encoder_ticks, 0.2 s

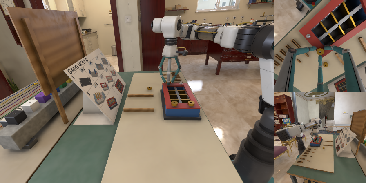R joints 99 76 -80 122 -84 100 -144, 401 -297 88, 1 0 -100, 98 17 1, 34, tips 0 -24 200, 20 11 200, -20 12 200. Torso joints 258. Base. Camera 641 392 417, -7 -88 -47, -99 12 -6
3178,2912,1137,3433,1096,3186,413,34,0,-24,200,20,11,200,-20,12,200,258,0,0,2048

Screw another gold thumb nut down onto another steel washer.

3178,2911,1137,3432,1096,3185,425,14,0,-15,199,11,7,198,-11,6,198,258,0,0,2048
